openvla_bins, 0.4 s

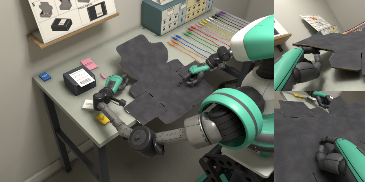R 278 -22 1509, -17 86 48, -98 -18 -1, 0, tips 33 77 95, 31 116 119, 5 40 64, -10 37 59, -22 37 55. L -62 -27 1484, 34 13 93, -22 97 -5, 0, tips 33 -78 95, 28 -110 121, 5 -40 64, -10 -38 59, -22 -37 55. Base. Camera 1862, 0 -73 -68

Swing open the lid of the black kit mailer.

128 128 128 128 128 128 0 128 128 128 127 125 129 128 128 128 128 128 128 128 128 128 159 132 103 114 168 163 0 128 128 128 129 128 128 128 128 128 128 128 128 128 128 128 128 128 128
